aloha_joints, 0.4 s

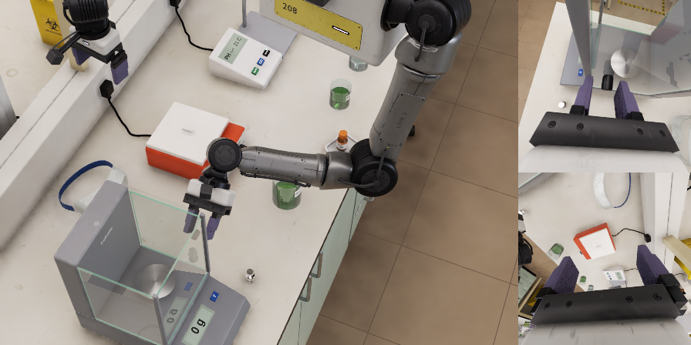R joints -28 129 8 130 104 -50 47, 375 -357 1327, 0 0 -100, 0 -100 0, 94. L joints 18 0 -56 93 147 82 67, 483 -37 1093, 77 15 -62, 19 -98 0, 36. Torso joints 650. Base. Camera 1196 601 2527, -51 -34 -79, -56 83 0
[0.315, 0.001, -0.982, 1.622, 2.570, 1.433, 1.168, 0.38, -0.493, 2.246, 0.136, 2.264, 1.811, -0.874, 0.828, 1.00, 0.650, 0.000, 0.000, 0.000]

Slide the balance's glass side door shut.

[0.251, -0.012, -1.053, 1.707, 2.501, 1.519, 1.186, 0.64, -0.491, 2.246, 0.135, 2.264, 1.811, -0.876, 0.827, 1.00, 0.650, 0.000, 0.000, 0.000]
